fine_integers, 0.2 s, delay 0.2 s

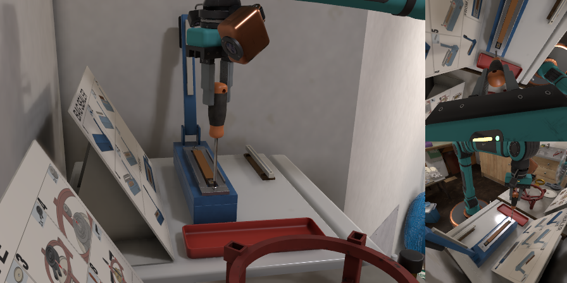R 685 -196 250, 0 0 -100, -91 -41 0, 31. Camera 975 570 429, -33 -89 -31, -94 34 2
68498,-19591,25024,-26410,17014,-71,3092

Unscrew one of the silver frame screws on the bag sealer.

68685,-19554,25521,-29957,9424,-54,2164
